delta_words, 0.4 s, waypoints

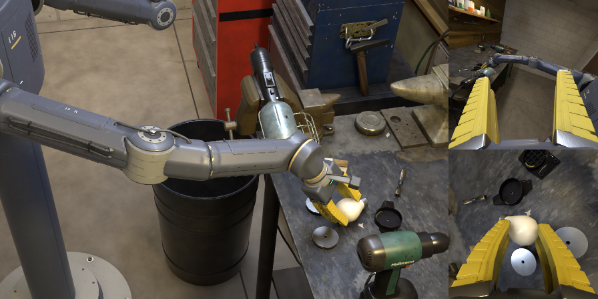R 320 1237 1088, 57 82 5, -48 38 -79, 49. L -173 813 1574, 30 7 -95, -86 -41 -30, 110. Camera 1279, 1 69 72, 100 -2 0

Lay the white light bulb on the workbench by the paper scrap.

R down 5 tipaway 0 close 6 L right 0
